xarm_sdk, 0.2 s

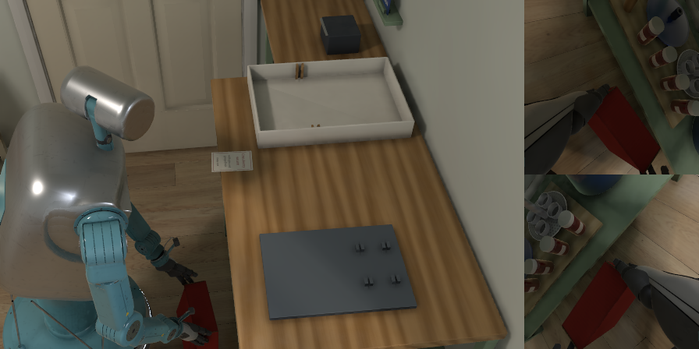R 371 -52 211, 31 87 -39, 26 -47 -84, 30, tips 56 104 75, 27 143 97, 5 153 102. L 370 41 213, 31 -88 -37, -27 -45 85, 30, tips 55 -104 74, 27 -143 97, 4 -154 101. Base. Camera 299 -1144 2049, 18 66 -73, 97 -25 1
right.set_servo_cartesian([370.9, -51.8, 210.9, -115.0, -22.0, -9.7])
right.set_gripper_position(262)
right.move_thumb(55.6, 103.7, 74.7)
right.move_index(26.6, 143.2, 96.9)
right.move_middle(4.6, 153.4, 102.0)
left.set_servo_cartesian([369.6, 40.5, 212.9, 113.6, -21.9, 10.2])
left.set_gripper_position(263)
left.move_thumb(55.2, -104.1, 74.1)
left.move_index(26.5, -143.4, 96.8)
left.move_middle(4.2, -154.2, 101.5)
base.move(0.0, 0.0, 0.0)

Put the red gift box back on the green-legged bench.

right.set_servo_cartesian([372.0, -41.6, 216.1, -112.7, -22.0, -10.3])
right.set_gripper_position(131)
right.move_thumb(55.7, 104.1, 75.0)
right.move_index(26.6, 142.7, 97.7)
right.move_middle(3.8, 135.5, 117.9)
left.set_servo_cartesian([371.2, 30.6, 218.3, 111.3, -22.1, 10.7])
left.set_gripper_position(127)
left.move_thumb(55.2, -103.6, 74.9)
left.move_index(26.6, -143.2, 97.0)
left.move_middle(3.5, -136.9, 117.7)
base.move(-2.4, -1.1, -1.3)
